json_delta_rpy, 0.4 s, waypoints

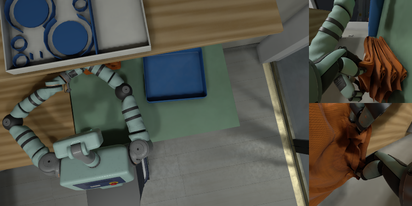R 789 23 94, 77 -32 -56, 0 87 -49, 0, tips 18 36 103, 18 50 105, 4 46 105. L 666 21 93, 71 -32 -63, 0 89 -45, 1, tips 13 -34 104, 17 -49 106, 3 -46 105. Base. Camera 251 -312 1244, 11 -2 -99, -17 -99 0

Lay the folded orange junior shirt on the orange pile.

{"right": {"position": {"x": 0.0, "y": 2.5, "z": -7.2}, "thumb": {"thumb_x": 0.1, "thumb_y": 28.2, "thumb_z": -17.7}, "index": {"index_x": -1.3, "index_y": -23.1, "index_z": -12.0}, "middle": {"middle_x": -0.3, "middle_y": -10.3, "middle_z": -5.9}}, "left": {"position": {"x": -0.8, "y": 2.9, "z": -6.3}, "rotation": {"roll": -0.4, "pitch": 0.1, "yaw": 0.0}, "grip": 0.00, "thumb": {"thumb_x": 1.1, "thumb_y": -16.2, "thumb_z": -6.5}, "index": {"index_x": -0.4, "index_y": 14.1, "index_z": -5.3}, "middle": {"middle_x": 0.7, "middle_y": 4.5, "middle_z": -2.7}}, "base": {"forward": -0.1, "left": 0.0, "turn_left": 0.0}}
